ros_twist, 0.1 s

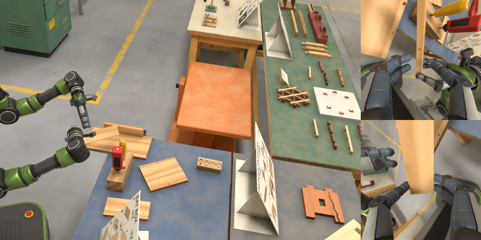R 468 -8 915, 9 65 -76, 12 -76 -63, 43, tips 0 -29 144, 12 31 146, -12 31 146. L 513 42 960, 13 -68 -72, -7 -73 68, 39, tips 0 29 145, 12 -28 147, -12 -28 147. Base. Camera 427 -1297 2108, 30 71 -64, 95 -31 9

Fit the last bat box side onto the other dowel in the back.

right_twist: {linear: {x: 0.000, y: 0.000, z: 0.000}, angular: {x: 0.00, y: 0.00, z: 0.00}}
right_gripper: {position: 0.028}
right_thumb: {thumb_x: 0.000, thumb_y: 0.000, thumb_z: 0.000}
right_index: {index_x: 0.000, index_y: 0.000, index_z: 0.000}
right_middle: {middle_x: 0.000, middle_y: 0.000, middle_z: 0.000}
left_twist: {linear: {x: 0.005, y: -0.027, z: -0.033}, angular: {x: -0.02, y: 0.04, z: 0.04}}
left_gripper: {position: 0.040}
left_thumb: {thumb_x: 0.000, thumb_y: 0.000, thumb_z: 0.000}
left_index: {index_x: 0.000, index_y: 0.000, index_z: 0.000}
left_middle: {middle_x: 0.000, middle_y: 0.000, middle_z: 0.000}
cmd_vel: {linear: {x: 0.000, y: 0.000}, angular: {z: 0.00}}
